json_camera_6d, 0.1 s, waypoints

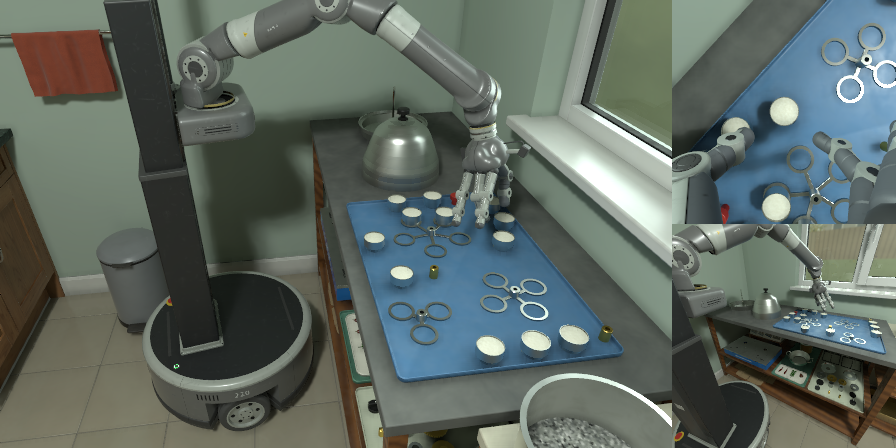R 386 -43 1206, 24 91 33, -68 40 -61, 73, tips 0 -50 176, 30 123 158, 0 47 178, -30 123 158. Base. Camera 1508, -2 -84 -54
{"arm": {"position": [0.386, -0.043, 1.206], "rotation": [0.692, 0.075, -0.717, -0.679, 0.403, -0.613], "gripper": 0.073, "thumb": [0.000, -0.050, 0.176], "index": [0.030, 0.123, 0.158], "middle": [0.000, 0.047, 0.178], "ring": [-0.030, 0.123, 0.158]}, "base": [0.000, 0.000, 0.000]}

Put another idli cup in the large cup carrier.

{"arm": {"position": [0.408, -0.019, 1.195], "rotation": [0.684, 0.043, -0.728, -0.679, 0.404, -0.613], "gripper": 0.074, "thumb": [0.000, -0.050, 0.176], "index": [0.030, 0.125, 0.157], "middle": [0.000, 0.048, 0.178], "ring": [-0.030, 0.125, 0.157]}, "base": [0.000, 0.000, 0.000]}
